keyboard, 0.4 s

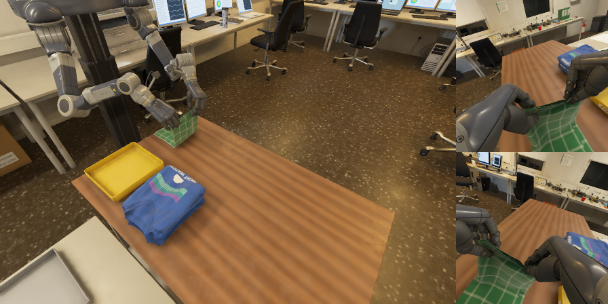R -220 567 798, 28 92 28, 78 -4 -63, 0, tips 15 39 126, 22 50 126, 4 50 126, -12 45 121, -28 49 109. L -159 567 878, -22 92 -33, -78 4 63, 0, tips 16 -42 122, 22 -56 125, 4 -56 124, -13 -52 122, -28 -54 109. Base. Camera 1514, 1 68 73, 100 -1 0

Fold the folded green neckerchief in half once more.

R> a2 f2 w2 k1 l1 L> a2 f1 w2 k1 l1
